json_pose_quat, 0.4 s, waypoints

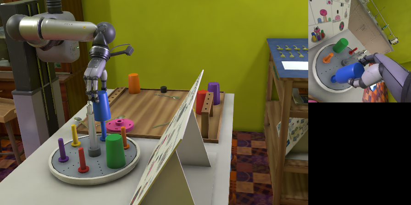R 450 -514 977, 0 0 -100, -11 -99 0, 41, tips 13 11 105, 20 65 105, 5 64 105, -9 36 47. Base. Camera 863 -1429 1336, -24 90 -37, 97 24 -4
{"arm": {"position": [0.450, -0.514, 0.977], "rotation": [0.001, -0.998, 0.056, -0.002], "gripper": 0.041, "thumb": [0.013, 0.011, 0.105], "index": [0.020, 0.065, 0.105], "middle": [0.005, 0.064, 0.105], "ring": [-0.009, 0.036, 0.047]}, "base": [0.000, 0.000, 0.000]}

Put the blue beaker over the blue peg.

{"arm": {"position": [0.449, -0.513, 0.943], "rotation": [0.004, -0.998, 0.056, 0.004], "gripper": 0.026, "thumb": [0.013, 0.021, 0.103], "index": [0.019, 0.060, 0.104], "middle": [0.005, 0.060, 0.104]}}
